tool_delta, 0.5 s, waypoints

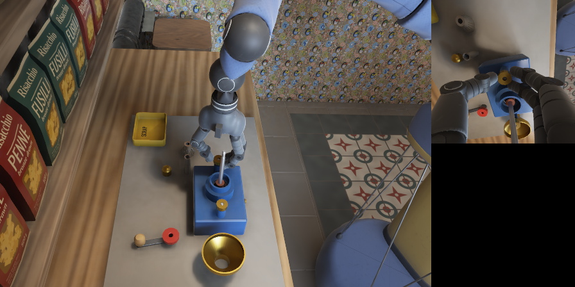R 55 708 629, 0 100 0, 98 0 -21, 20, tips 0 -22 174, 15 22 177, -15 20 176. Camera 843, 5 72 69, 100 -7 0

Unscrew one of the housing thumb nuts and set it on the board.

R502500501500500569480t500538479i500467485m500470487
